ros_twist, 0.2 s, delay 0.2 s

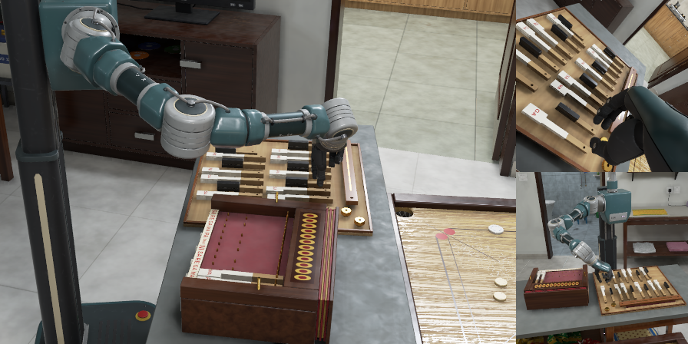R 572 -258 133, 0 -1 -100, 11 99 -1, 18, tips 14 30 124, 23 63 125, 6 64 125, -10 41 66, -21 39 60. Base. Camera 229 -1686 960, 12 86 -49, 99 -12 2

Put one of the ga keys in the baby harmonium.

twist: {linear: {x: 0.000, y: 0.000, z: -0.132}, angular: {x: 0.00, y: 0.00, z: 0.00}}
gripper: {position: 0.018}
thumb: {thumb_x: 0.000, thumb_y: 0.000, thumb_z: 0.000}
index: {index_x: 0.000, index_y: 0.000, index_z: 0.000}
middle: {middle_x: 0.000, middle_y: 0.000, middle_z: 0.000}
ring: {ring_x: 0.000, ring_y: 0.000, ring_z: 0.000}
little: {little_x: 0.000, little_y: 0.000, little_z: 0.000}
cmd_vel: {linear: {x: 0.000, y: 0.000}, angular: {z: 0.00}}
